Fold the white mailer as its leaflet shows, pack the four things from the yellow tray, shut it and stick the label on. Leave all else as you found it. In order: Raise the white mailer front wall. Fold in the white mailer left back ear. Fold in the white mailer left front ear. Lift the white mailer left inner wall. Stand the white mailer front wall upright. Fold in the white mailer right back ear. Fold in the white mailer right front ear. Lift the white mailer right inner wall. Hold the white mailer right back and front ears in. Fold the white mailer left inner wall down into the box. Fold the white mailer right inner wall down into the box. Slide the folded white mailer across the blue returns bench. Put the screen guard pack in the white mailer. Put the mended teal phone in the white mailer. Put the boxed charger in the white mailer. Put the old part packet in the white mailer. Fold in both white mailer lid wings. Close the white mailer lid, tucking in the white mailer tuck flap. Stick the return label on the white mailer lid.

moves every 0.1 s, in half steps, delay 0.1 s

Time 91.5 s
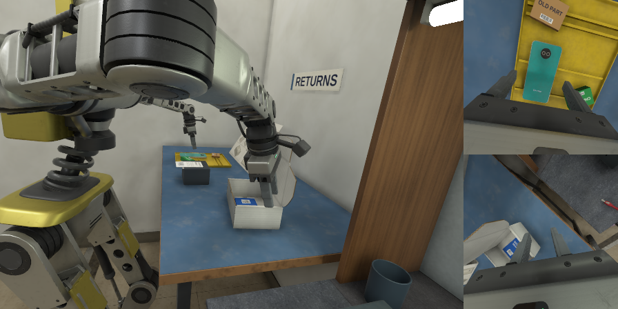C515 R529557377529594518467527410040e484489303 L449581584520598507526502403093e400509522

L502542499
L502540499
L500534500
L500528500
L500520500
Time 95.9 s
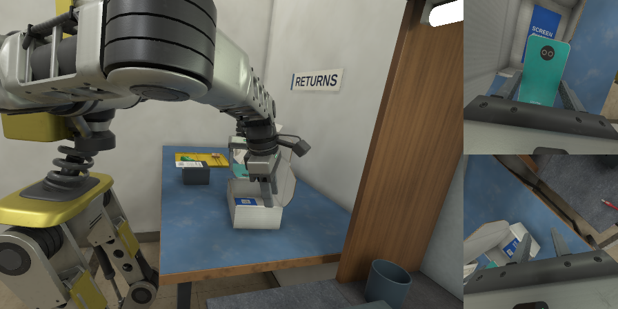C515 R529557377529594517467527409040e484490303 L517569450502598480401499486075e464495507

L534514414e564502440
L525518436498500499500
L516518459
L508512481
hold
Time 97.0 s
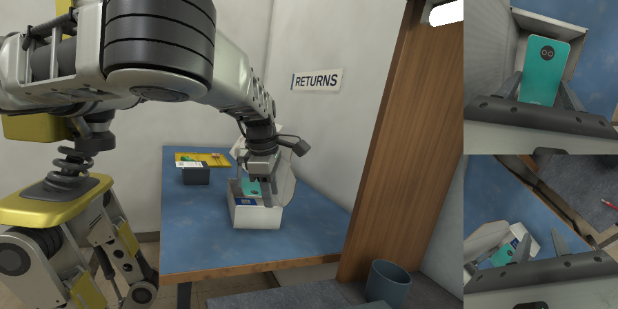C515 R529557377529594518467527410040e484490303 L523576435502598479401500488075e476498496

L500564500
L500564500
L500556500e508524488
L498540499e507512490
L500524500e504512493
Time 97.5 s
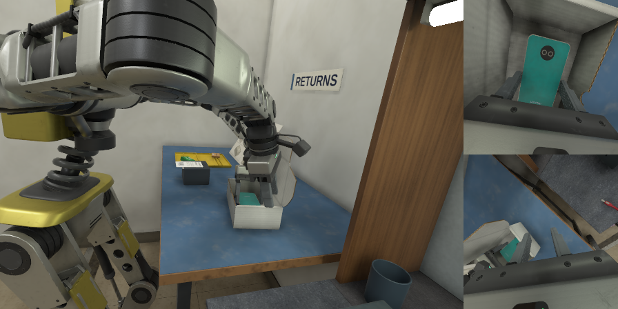C515 R529557377529594517467527410040e484489303 L523592434502598479401500488075e478505493

L501510502e500508500
hold
L498500499
hold
L500500500500500500510
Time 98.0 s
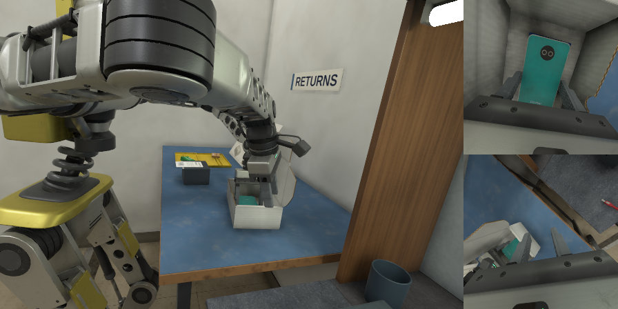C515 R529557377529594518467527410040e484490303 L523593435502598479401500488075e478506493

L500500500500500500507
hold
hold
L499498502
L497482503
L495462509
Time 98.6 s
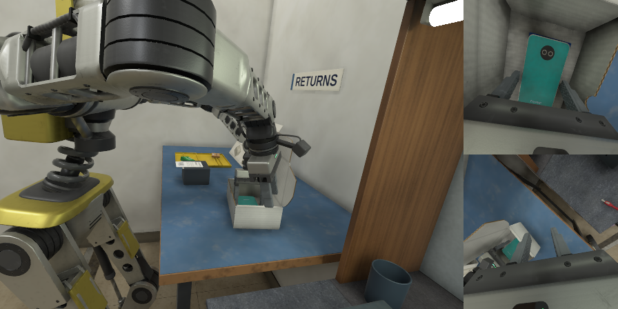C515 R529557377529594518467527410040e484490303 L523592435502598479401500488082e477506494

L489438524502500501500
L479424542506498502500
L468422568508496500500e451454552
L456432587508494500500e434456562
L448448599510494503500
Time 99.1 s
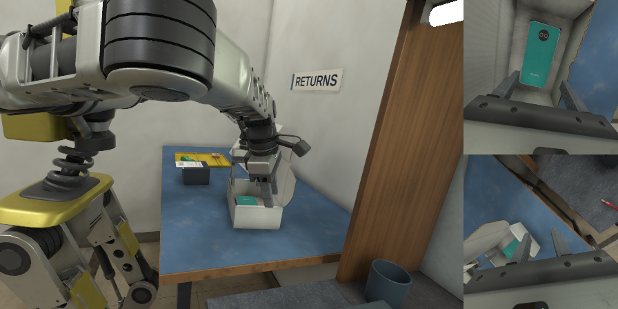C515 R529557377529594518467527410040e484489303 L516573449503599484401501485082e466495506

L442464606511492505500
L439476609513490506500
L436486610515490506500
L434494612517488507500
L432500611518486510500
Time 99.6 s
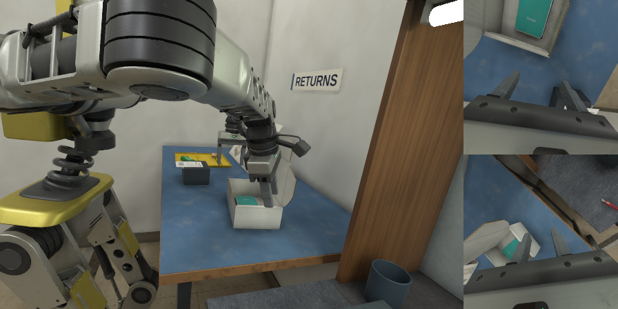C515 R529557377529594518467527410040e484490303 L500567478500600496403499476082e443495520

L430504611520484510500
L428510608522482511500
L427514608525480514500
L424516609527480516500
L422516608528478517500
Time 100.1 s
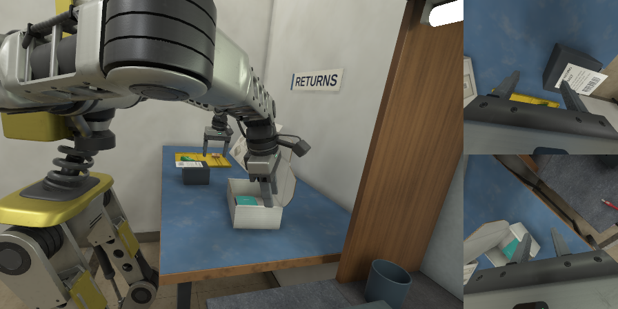C515 R529557377529594518467527410040e484489303 L481569507489598515408496460082e422501525

L419518605528476517500
L417518603530474519500
L417516603532472520500
L417512603534472520500e468512495
L417508603534474520500
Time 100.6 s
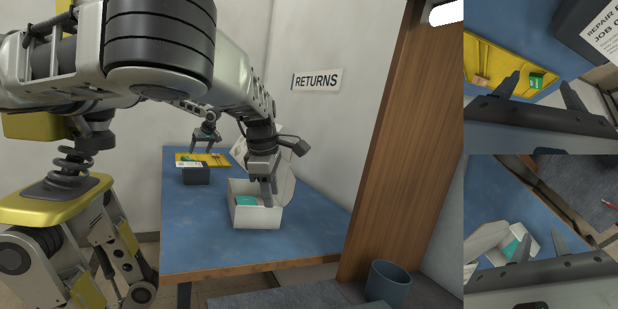C515 R529557377529594518467527410040e484490303 L460573534467587536422496438082e409505524

L429508594525480516500
L441512581516488509500
L460516559
L477520537
L489514516
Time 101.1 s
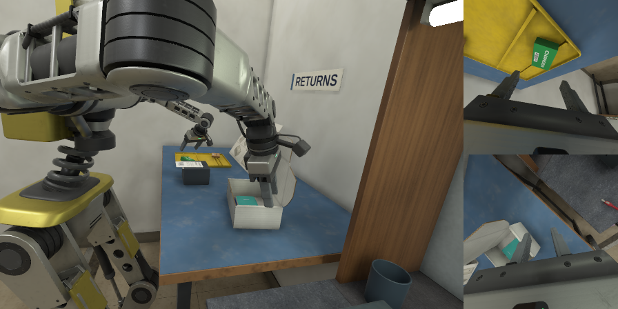C515 R529557377529594518467527410040e484490303 L446577553456579542429499430082e404505523

hold
hold
hold
L500514500502500501484
L500528500
L498538499
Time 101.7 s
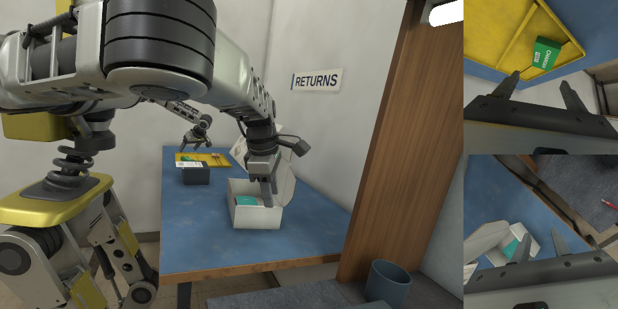C515 R529557377529594518467527410040e484490303 L445580553457579543429499430066e405505524

L498540499
L501540498
L500536500
L500528500
L500520500
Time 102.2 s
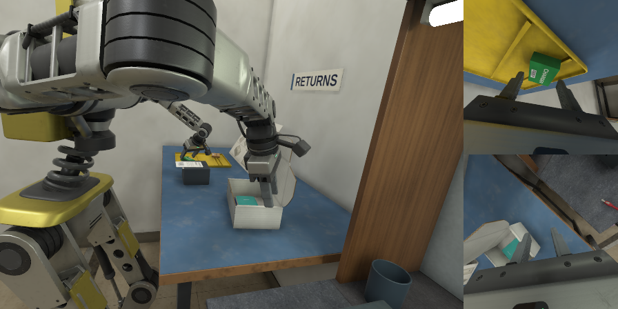C515 R529557377529594517467527410040e484490303 L445590553456579543429499430066e411504524

L501510498
L500504500501500498500
hold
hold
L501500498500500500478
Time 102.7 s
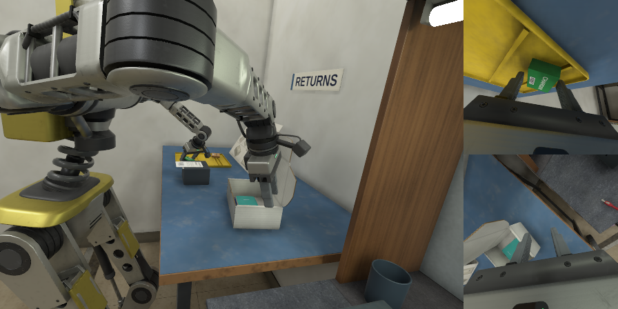C515 R529557377529594518467527410040e484490303 L445592553457579544429500430066e412504524

hold
L500500500
hold
hold
L500500500500500500495
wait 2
L500488500
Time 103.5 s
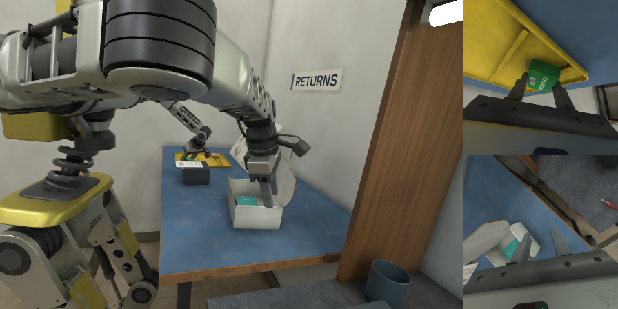C515 R529557377529594518467527410040e484490303 L445592553457579544429500430048e412504524

L501474498
L511458484
L522446467
L540442443
L553442426
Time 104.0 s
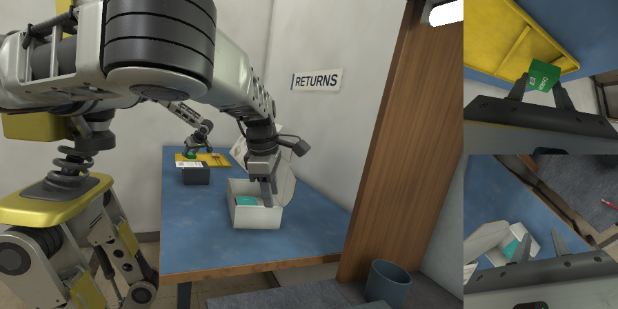C515 R529557377529594517467527410040e484490303 L450580546457579544429500430048e409504524

L564446417498510499500
L569454414494522498500
L572462411489536495500
L575468409486546492500
L577476408488546492500
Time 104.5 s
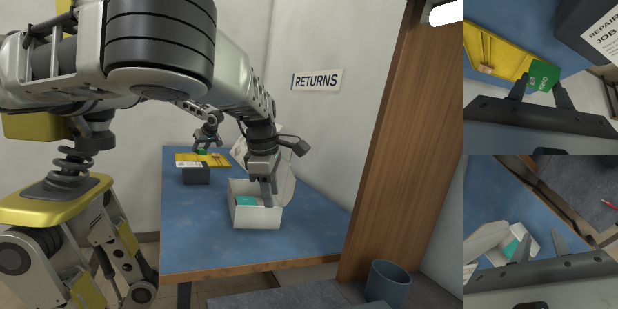C515 R529557377529594517467527409040e484490303 L470568520474584547412499453048e420502525

L578482406490544493500
L576490404493538494500
L576492406499532496500e601482476
L574496405502524499500e618478462
L572496404506518502500
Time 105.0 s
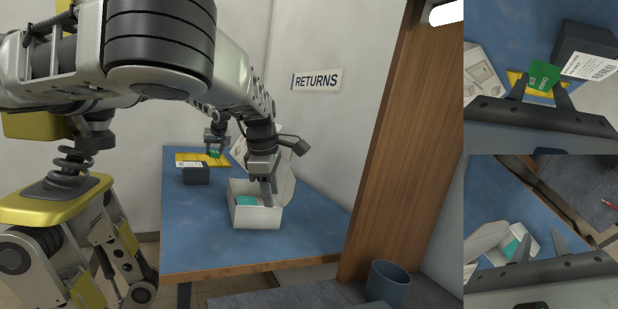C515 R529557377529594517467527409040e484489303 L488565497491586550402501480048e445498519

L570498406508514502500
L568500403510510503500
L566504403508506502500
L567506401504504501500e595498405
L567508401e581496403
